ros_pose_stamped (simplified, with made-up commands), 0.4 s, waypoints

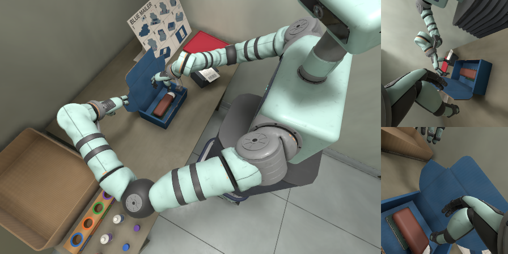R 499 19 910, 6 -1 -100, 97 23 5, 48, tips 12 9 105, 18 70 105, 3 70 105. L 553 226 983, 30 -28 -91, 34 92 -17, 48, tips 13 -9 105, 18 -69 106, 3 -70 105. Base. Camera 173 421 1574, 16 -39 -91, -88 -47 5
right_pose: {position: {x: 0.4989, y: 0.0193, z: 0.9099}, orientation: {x: 0.618, y: 0.785, z: 0.013, w: 0.026}}
right_gripper: {position: 0.0480}
right_thumb: {thumb_x: 0.0125, thumb_y: 0.0090, thumb_z: 0.1045}
right_index: {index_x: 0.0178, index_y: 0.0697, index_z: 0.1051}
right_middle: {middle_x: 0.0035, middle_y: 0.0696, middle_z: 0.1050}
left_pose: {position: {x: 0.5530, y: 0.2256, z: 0.9828}, orientation: {x: 0.155, y: 0.966, z: -0.118, w: 0.173}}
left_gripper: {position: 0.0476}
left_thumb: {thumb_x: 0.0128, thumb_y: -0.0095, thumb_z: 0.1048}
left_index: {index_x: 0.0176, index_y: -0.0695, index_z: 0.1056}
left_middle: {middle_x: 0.0033, middle_y: -0.0699, middle_z: 0.1054}
base: {forward: 0.0000, left: 0.0000, turn_left: 0.000}

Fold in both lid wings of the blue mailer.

right_pose: {position: {x: 0.5010, y: -0.0075, z: 0.9276}, orientation: {x: 0.497, y: 0.865, z: 0.029, w: 0.060}}
right_gripper: {position: 0.0483}
right_thumb: {thumb_x: 0.0126, thumb_y: 0.0084, thumb_z: 0.1045}
right_index: {index_x: 0.0178, index_y: 0.0692, index_z: 0.1051}
right_middle: {middle_x: 0.0034, middle_y: 0.0698, middle_z: 0.1049}
left_pose: {position: {x: 0.5530, y: 0.2256, z: 0.9832}, orientation: {x: 0.155, y: 0.966, z: -0.117, w: 0.173}}
left_gripper: {position: 0.0479}
left_thumb: {thumb_x: 0.0129, thumb_y: -0.0092, thumb_z: 0.1048}
left_index: {index_x: 0.0170, index_y: -0.0698, index_z: 0.1060}
left_middle: {middle_x: 0.0033, middle_y: -0.0701, middle_z: 0.1054}
base: {forward: 0.0001, left: -0.0002, turn_left: 0.000}
